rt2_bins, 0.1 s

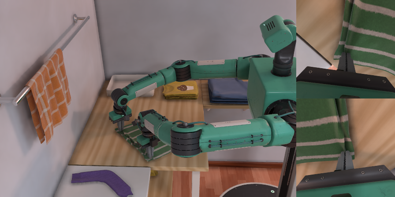R 789 -127 802, 10 -11 -99, 76 65 0, 2. L 613 76 800, 1 0 -100, -76 -64 0, 2. Base. Camera 459 1233 1807, 11 -85 -51, -99 -9 -6

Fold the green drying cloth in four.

0 126 126 137 132 128 128 253 127 126 136 130 127 128 251 128 128 128
